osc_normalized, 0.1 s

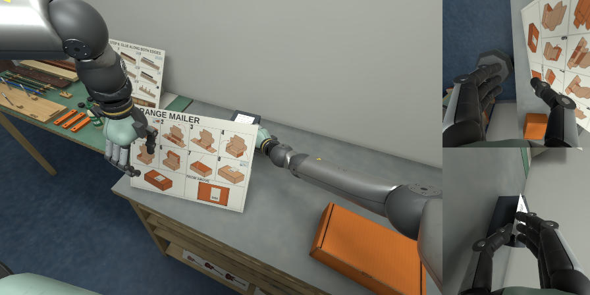R 789 73 79, 73 59 -35, 27 21 94, 0, tips 0 -11 146, 23 7 147, 0 7 148, -23 7 147. L 424 300 272, 0 0 -100, 95 -32 0, 50, tips 0 35 145, 23 -33 147, 0 -33 147, -23 -33 146. Base. Camera 133 20 685, 66 16 -73, 24 -97 0

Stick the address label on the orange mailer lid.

[-0.004, 0.000, 0.022, 0.000, 0.000, 0.000, 1.00, 0.000, 0.042, -0.029, 0.000, -0.023, -0.013, 0.000, -0.030, -0.014, 0.000, -0.022, -0.013, 0.000, 0.000, 0.000, 0.000, 0.000, 0.000, 0.21, 0.000, 0.000, 0.000, 0.000, 0.000, 0.000, 0.000, 0.000, 0.000, 0.000, 0.000, 0.000, 0.000, 0.000, 0.000]
